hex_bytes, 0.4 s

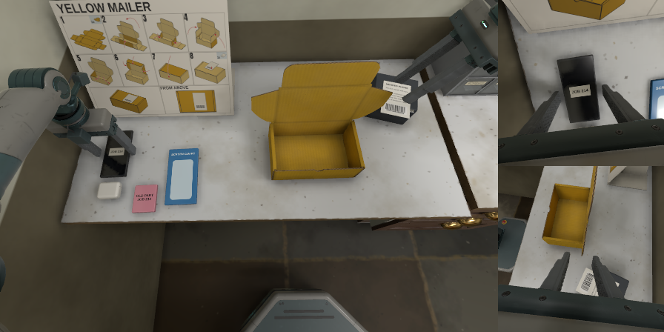R 347 438 371, -47 88 -6, -4 5 100, 47. L -391 613 304, 0 100 0, 100 0 5, 89. Base. Camera 636, -1 92 38, 100 1 0

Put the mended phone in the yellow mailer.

800800800800800800A177FE8038288008008004E4800800800
